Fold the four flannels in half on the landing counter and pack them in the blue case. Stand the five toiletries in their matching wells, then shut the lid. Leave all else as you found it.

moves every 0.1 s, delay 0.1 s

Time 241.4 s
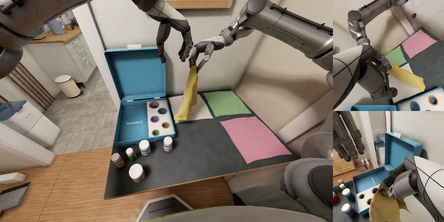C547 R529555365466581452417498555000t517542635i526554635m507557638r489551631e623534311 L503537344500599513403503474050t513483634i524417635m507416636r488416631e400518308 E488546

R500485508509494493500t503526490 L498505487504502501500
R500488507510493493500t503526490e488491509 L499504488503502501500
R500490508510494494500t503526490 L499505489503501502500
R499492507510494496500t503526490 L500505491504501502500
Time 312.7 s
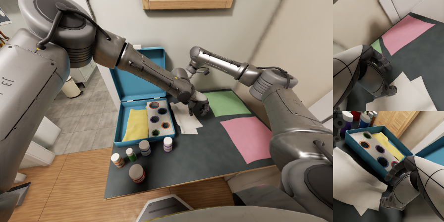C547 R520611391501600500408501462044t514521634i525580635m507581635r489581631e593558334 L539611350501600500401501484041t514478634i525420636m507421636r489420632e444515315 E488546

R501499500 L505499500
R500499499500499500500
L500499498
hold
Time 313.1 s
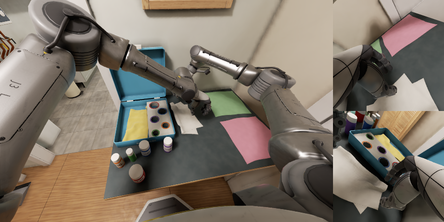C547 R521611392500600500409500458044t514521634i525580635m507581635r489581631e592559335 L541611351500600500401500483041t514478634i525420636m507421636r489420632e446517316 E488546

hold
Le496509503
Le487521507
Le478537511
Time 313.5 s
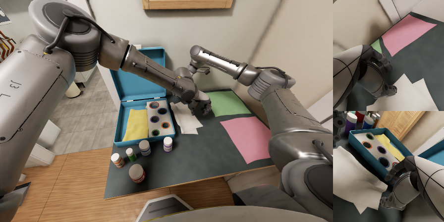C547 R521611392500600500409500458044t514521634i525580635m507581635r489581631e592559335 L541611350500600500401500484041t514478634i525420636m507421636r489420632e446517316 E488546

Le476547512
Le479551510
Le484553507
Le488555504
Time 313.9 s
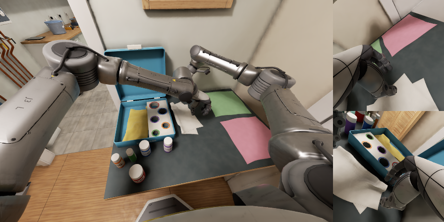C547 R521611392500600500409500458044t514521634i525580635m507581635r489581631e593559335 L541611350500600500401500483041t514478634i525420636m507421636r489420632e436534320 E488546

Le493555501
Le498555498
Le501546496
hold
